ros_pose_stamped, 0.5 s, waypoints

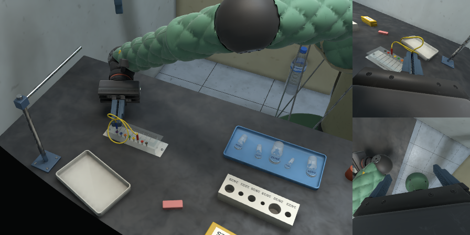R 820 -55 233, 0 0 -100, 0 -100 0, 110. L 863 275 63, 18 96 -20, 98 -18 0, 4. Camera 826 968 802, -12 -67 -73, -99 17 0
right_pose: {position: {x: 0.8198, y: -0.0548, z: 0.2328}, orientation: {x: 1.000, y: 0.000, z: -0.001, w: 0.001}}
right_gripper: {position: 0.1100}
left_pose: {position: {x: 0.8631, y: 0.2755, z: 0.0632}, orientation: {x: -0.594, y: -0.496, z: -0.486, w: 0.405}}
left_gripper: {position: 0.0043}

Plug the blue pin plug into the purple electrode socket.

right_pose: {position: {x: 0.8200, y: -0.0548, z: 0.2326}, orientation: {x: 1.000, y: 0.000, z: 0.000, w: 0.001}}
left_pose: {position: {x: 0.8648, y: 0.2721, z: 0.0560}, orientation: {x: -0.591, y: -0.494, z: -0.490, w: 0.408}}
left_gripper: {position: 0.0006}
